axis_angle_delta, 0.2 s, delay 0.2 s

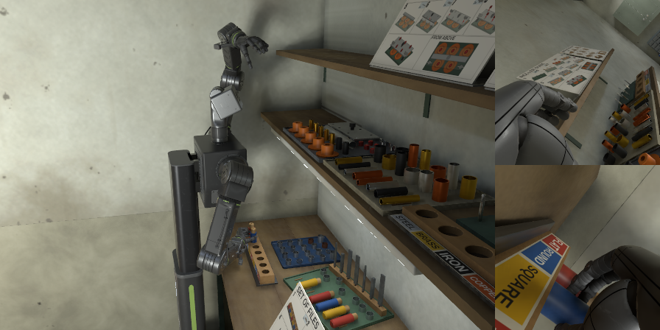R 210 130 881, 92 38 -11, -38 92 -1, 24, tips 13 20 104, 20 57 105, 5 57 105, -8 37 47, -18 35 43. L 179 -82 1701, 30 -53 -80, -18 79 -59, 81, tips 13 10 103, 18 -89 104, 3 -90 105, -11 -90 102, -24 -88 86. Base. Camera -227 -1563 1816, 23 92 -32, 97 -25 -2

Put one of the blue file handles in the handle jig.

right position: -0.4 -0.1 0.9; rotation: -0.49 0.87 0.01 0.7; gripper: 2.9; thumb: 0.0 -0.2 0.0; index: 0.1 0.3 0.0; middle: 0.0 0.2 0.0; ring: 0.0 0.0 0.0; little: 0.0 0.0 0.0
left position: 0.0 0.0 0.0; rotation: 0.64 0.77 0.01 0.1
base: 0.0 0.0 0.0
